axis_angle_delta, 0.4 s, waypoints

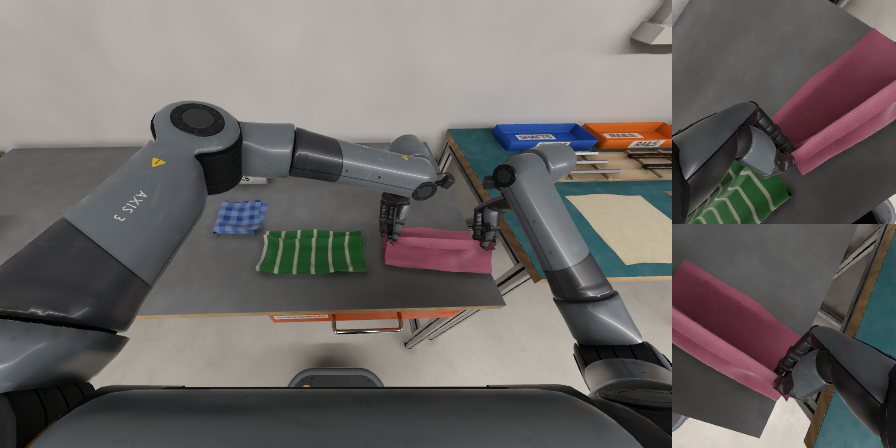R 449 -380 874, -60 8 -80, 79 -11 -60, 0, tips 17 35 124, 24 51 125, 6 51 124, -13 47 121. L 473 -158 872, -59 6 -81, -80 8 59, 0, tips 17 -34 124, 24 -49 125, 6 -45 124, -13 -47 121. Base. Head 0 52. Camera 125 -1 1362, 62 0 -79, 0 -100 0

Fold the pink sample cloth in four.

right position: 2.1 -0.3 -2.1; rotation: 0.16 0.99 0.00 6.4; thumb: 0.2 1.6 -0.5; index: -0.1 -0.9 -0.3; middle: 0.0 -0.4 -0.2; ring: 0.0 0.0 0.0
left position: 2.4 -0.3 -2.2; rotation: 0.07 1.00 -0.01 6.9; thumb: 0.2 -2.0 -0.7; index: -0.1 1.1 -0.4; middle: 0.0 0.4 -0.2; ring: 0.0 -0.1 0.0
base: 0.0 0.0 0.0
head: 0.1 0.0
